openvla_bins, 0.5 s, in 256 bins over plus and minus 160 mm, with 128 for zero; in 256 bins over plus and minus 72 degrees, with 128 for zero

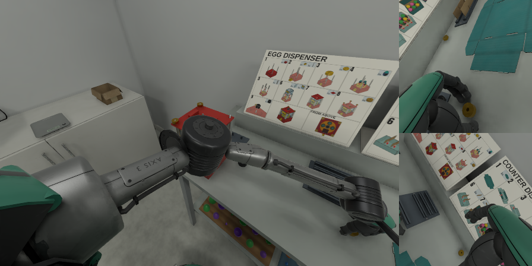R 580 83 199, 4 76 65, 16 -64 75, 96, tips 15 -12 123, 24 106 124, 6 106 126, -10 41 66, -22 39 60. L 434 273 401, 5 76 65, -99 10 -5, 39, tips 15 -20 124, 24 -74 125, 6 -74 125, -10 -40 66, -21 -39 60. Base. Head 25 34. Camera 1308, -5 -76 -65

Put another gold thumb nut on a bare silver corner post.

128 128 128 128 128 128 254 128 128 128 128 128 128 128 128 128 128 128 128 128 128 128 128 128 129 128 128 128 65 128 122 128 128 135 128 128 134 128 128 128 128 128 128 128 128 128 128 128 128
